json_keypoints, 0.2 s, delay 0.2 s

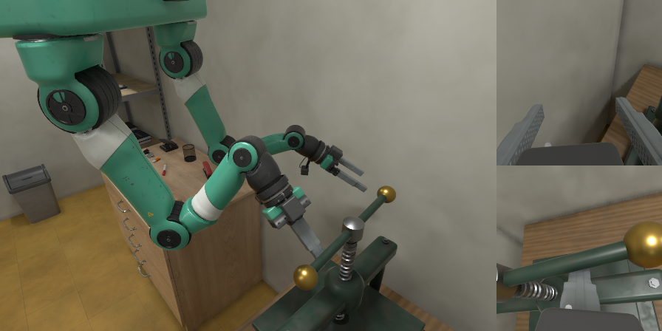R 417 -191 1245, 61 -24 -75, -67 -66 -34, 0. L 534 201 1190, 84 0 -54, 0 -100 0, 80. Base. Camera 391 -606 1671, -22 85 -48, 97 23 -5
{"right": {"points": [343.4, -162.9, 1335.4, 423.7, -184.8, 1248.4, 410.3, -198.0, 1241.6]}, "left": {"points": [432.8, 201.3, 1254.6, 534.0, 151.4, 1190.1, 534.1, 251.4, 1190.3]}, "base": [0.0, 0.0, 0.000]}

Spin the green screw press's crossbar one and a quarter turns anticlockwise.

{"right": {"points": [461.5, -188.0, 1347.6, 528.0, -219.0, 1252.1, 512.6, -230.9, 1247.4]}, "left": {"points": [433.8, 199.6, 1254.5, 535.1, 149.6, 1190.2, 535.1, 249.6, 1190.2]}, "base": [0.2, -0.2, 0.000]}
